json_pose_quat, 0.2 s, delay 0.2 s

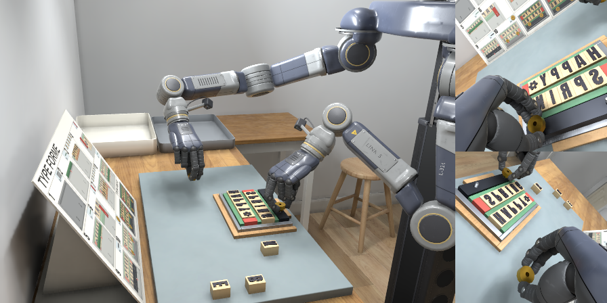R 575 -137 81, 0 7 -100, -21 98 7, 17, tips 15 30 124, 24 64 125, 6 61 126, -10 41 56, -22 41 52. L 399 53 67, 7 0 -100, -98 -17 -6, 17, tips 14 -28 124, 24 -60 127, 6 -60 125, -10 -43 56, -22 -42 51. Base. Camera 756 858 518, -25 -90 -35, -97 26 3
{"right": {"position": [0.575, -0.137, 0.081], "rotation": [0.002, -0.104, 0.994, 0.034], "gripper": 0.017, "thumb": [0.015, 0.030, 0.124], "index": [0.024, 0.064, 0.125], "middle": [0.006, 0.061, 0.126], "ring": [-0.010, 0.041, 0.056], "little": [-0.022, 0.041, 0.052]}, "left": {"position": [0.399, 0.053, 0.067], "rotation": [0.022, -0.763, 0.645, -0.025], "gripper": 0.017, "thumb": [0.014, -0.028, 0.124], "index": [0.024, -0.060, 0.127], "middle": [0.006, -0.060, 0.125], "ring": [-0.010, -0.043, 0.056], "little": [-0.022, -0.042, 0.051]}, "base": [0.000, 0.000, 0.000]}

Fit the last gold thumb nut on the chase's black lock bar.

{"right": {"position": [0.491, -0.095, 0.081], "rotation": [-0.015, -0.420, 0.907, 0.034], "gripper": 0.002, "thumb": [0.016, 0.047, 0.119], "index": [0.023, 0.056, 0.123], "middle": [0.006, 0.052, 0.122], "ring": [-0.011, 0.043, 0.056], "little": [-0.022, 0.042, 0.051]}, "left": {"gripper": 0.002, "thumb": [0.016, -0.041, 0.121], "index": [0.022, -0.050, 0.123], "middle": [0.006, -0.058, 0.124], "ring": [-0.010, -0.044, 0.055], "little": [-0.022, -0.041, 0.051]}}
